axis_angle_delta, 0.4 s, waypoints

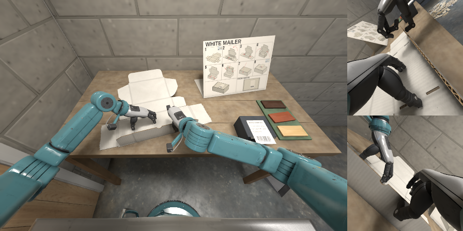R 485 8 70, 38 15 -91, 84 35 41, 25, tips 18 19 106, 16 75 107, 7 44 74. L 502 146 16, 2 -2 -100, -40 92 -2, 92, tips 16 8 124, 21 -99 125, 4 -99 125. Base. Head 0 52. Camera 154 -1 522, 62 0 -78, 0 -100 0

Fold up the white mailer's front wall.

right position: 4.5 1.2 -2.1; rotation: 0.37 -0.93 -0.03 7.5; gripper: 2.4; thumb: -0.1 0.0 0.0; index: 0.0 0.0 0.0; middle: 0.0 0.0 0.0
left position: -0.1 0.2 -1.8; rotation: 0.61 0.75 -0.23 1.7; gripper: 7.7; thumb: -0.5 -1.1 0.2; index: 0.0 0.0 0.0; middle: -0.1 -0.2 0.2
base: 0.0 0.0 0.0
head: 0.1 0.0
